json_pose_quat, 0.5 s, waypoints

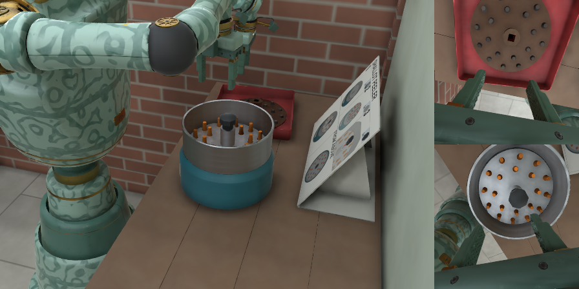R 379 76 301, 0 0 -100, 97 -23 0, 70. L 367 449 175, -1 -1 -100, 1 -100 1, 63. Base. Camera 640 -906 803, -21 80 -56, 96 26 2
{"right": {"position": [0.379, 0.076, 0.301], "rotation": [0.001, 0.786, 0.619, 0.001], "gripper": 0.070}, "left": {"position": [0.367, 0.449, 0.175], "rotation": [0.003, 1.000, 0.003, -0.003], "gripper": 0.063}, "base": [0.000, 0.000, 0.000]}

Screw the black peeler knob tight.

{"done": true}
